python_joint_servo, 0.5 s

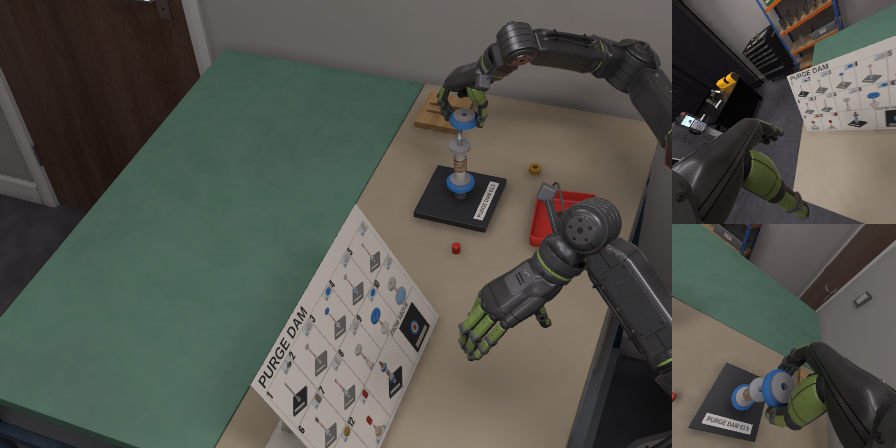R joints 85 92 -56 103 67 -95 49, 385 -565 230, 0 1 -100, 70 -71 0, 52, tips 15 11 124, 24 78 125, 6 78 126, -10 42 56, -22 41 51. L joints 114 21 -70 81 -105 103 -124, 526 75 364, 0 0 -100, -100 0 0, 96, tips 15 12 123, 21 -106 124, 4 -106 125, -13 -107 122, -28 -104 102. Torso joints 397. Base. Camera 838 887 1459, -8 -71 -70, -97 21 -10
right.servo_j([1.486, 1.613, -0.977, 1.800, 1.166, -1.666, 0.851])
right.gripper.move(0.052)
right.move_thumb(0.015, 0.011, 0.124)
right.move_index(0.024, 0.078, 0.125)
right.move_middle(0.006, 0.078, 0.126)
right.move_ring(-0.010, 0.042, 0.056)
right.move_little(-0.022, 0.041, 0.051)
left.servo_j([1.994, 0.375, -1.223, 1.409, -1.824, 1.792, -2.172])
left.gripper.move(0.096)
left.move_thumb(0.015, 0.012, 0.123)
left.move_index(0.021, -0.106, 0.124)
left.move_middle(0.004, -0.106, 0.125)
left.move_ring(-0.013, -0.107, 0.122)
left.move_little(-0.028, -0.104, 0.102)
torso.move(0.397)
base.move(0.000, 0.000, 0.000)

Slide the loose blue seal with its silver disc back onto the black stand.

right.servo_j([1.468, 1.589, -0.987, 1.790, 1.148, -1.646, 0.870])
right.gripper.move(0.038)
right.move_thumb(0.016, 0.023, 0.124)
right.move_index(0.023, 0.071, 0.125)
right.move_middle(0.006, 0.071, 0.124)
right.move_ring(-0.011, 0.042, 0.057)
right.move_little(-0.021, 0.041, 0.052)
left.servo_j([1.994, 0.375, -1.223, 1.410, -1.823, 1.793, -2.171])
